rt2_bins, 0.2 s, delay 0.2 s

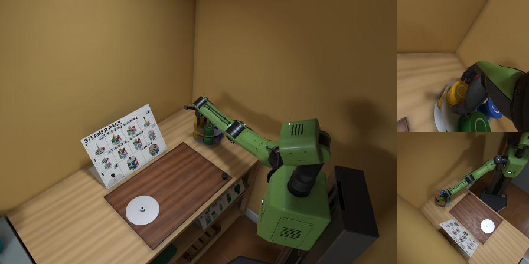R 506 -705 143, 0 0 -100, 9 -100 0, 68, tips 15 5 124, 24 88 125, 6 89 125, -10 41 64. Base. Camera 262 567 1259, 14 -71 -69, -97 -23 4

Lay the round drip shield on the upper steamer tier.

0 129 129 139 128 128 127 77 128 128 128 128 128 128 128 128 128 128 128 128 128 128 128
